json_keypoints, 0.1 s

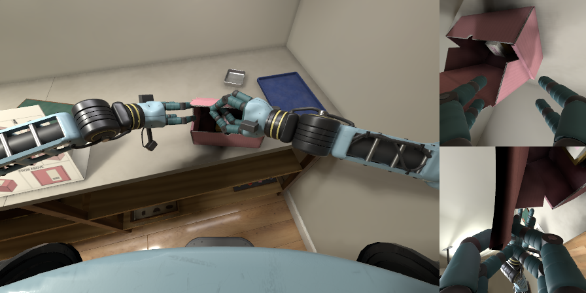R 431 1 214, 54 81 -25, -44 2 -90, 0, tips 19 -9 130, 19 4 129, -19 5 130, -19 -5 130. L 485 112 149, 61 -61 -51, 45 80 -41, 70, tips 19 43 131, 19 -43 131, -19 -50 130, -19 42 131. Base. Head 0 58. Camera 121 0 535, 53 0 -85, 0 -100 0
{"right": {"points": [366.8, -95.5, 243.3, 435.6, 1.1, 222.5, 426.7, 1.5, 204.5], "thumb": [19.3, -8.7, 130.4], "index": [18.6, 3.7, 129.5], "middle": [-18.6, 4.5, 129.8], "ring": [-18.6, -5.0, 129.6]}, "left": {"points": [412.4, 185.1, 210.3, 505.4, 148.1, 130.3, 465.4, 76.7, 167.2], "thumb": [18.7, 42.9, 131.4], "index": [18.6, -43.1, 131.0], "middle": [-18.6, -50.5, 130.1], "ring": [-18.6, 42.3, 131.2]}, "base": [0.0, 0.0, 0.000], "head": [-0.001, 1.011]}

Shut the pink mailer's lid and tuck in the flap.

{"right": {"points": [366.5, -95.9, 241.7, 434.6, 1.3, 220.9, 425.6, 1.7, 203.0], "thumb": [18.6, 16.0, 115.3], "index": [19.6, -26.9, 105.6], "middle": [-18.6, -26.9, 105.2], "ring": [-18.6, 26.9, 105.7]}, "left": {"points": [470.0, 207.5, 212.0, 543.7, 152.2, 122.9, 502.8, 89.7, 173.5], "index": [18.6, -43.2, 130.5], "middle": [-18.6, -44.2, 131.0], "ring": [-18.6, 42.4, 130.9]}}
